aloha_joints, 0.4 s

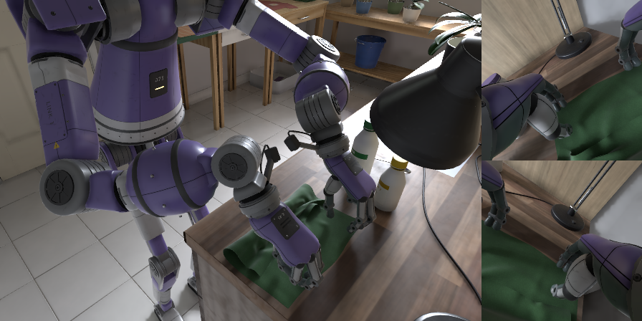R joints 53 23 -38 98 19 -80 39, 557 -99 194, 1 7 -100, 100 2 1, 34, tips 15 23 124, 23 71 125, 6 71 125, -10 40 66. L joints 76 31 -72 96 30 -72 68, 556 64 194, 1 -7 -100, -100 -2 -1, 33, tips 15 -23 124, 24 -71 125, 7 -71 125, -10 -40 66. Torso joints 489. Base. Camera 729 -407 675, -56 58 -59, 71 70 0
[1.319, 0.539, -1.263, 1.679, 0.529, -1.263, 1.180, 0.35, 0.015, -0.023, 0.124, 0.024, -0.071, 0.125, 0.007, -0.071, 0.125, -0.010, -0.040, 0.066, 0.928, 0.395, -0.661, 1.705, 0.334, -1.388, 0.687, 0.35, 0.015, 0.023, 0.124, 0.023, 0.071, 0.125, 0.006, 0.071, 0.125, -0.010, 0.040, 0.066, 0.489, 0.000, 0.000, 0.000]

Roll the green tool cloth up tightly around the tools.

[1.303, 0.534, -1.267, 1.663, 0.508, -1.240, 1.183, 0.31, 0.015, -0.026, 0.124, 0.024, -0.069, 0.125, 0.006, -0.068, 0.125, -0.010, -0.040, 0.066, 0.917, 0.392, -0.664, 1.691, 0.322, -1.362, 0.688, 0.32, 0.015, 0.025, 0.124, 0.023, 0.070, 0.125, 0.006, 0.069, 0.125, -0.010, 0.040, 0.066, 0.489, 0.000, 0.000, 0.000]
